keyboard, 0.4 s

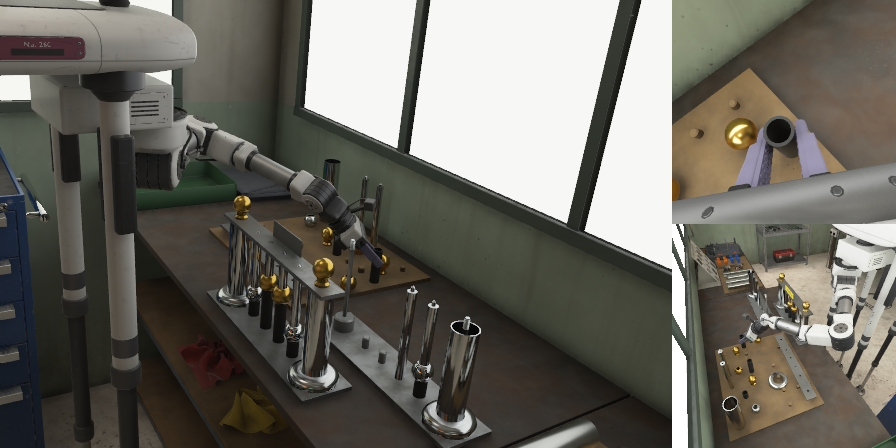R 166 669 1513, 71 70 3, 4 0 -100, 24. Base. Camera 1563, 3 36 93, 100 -9 0

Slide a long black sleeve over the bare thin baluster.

> r32 s3 e2 x24
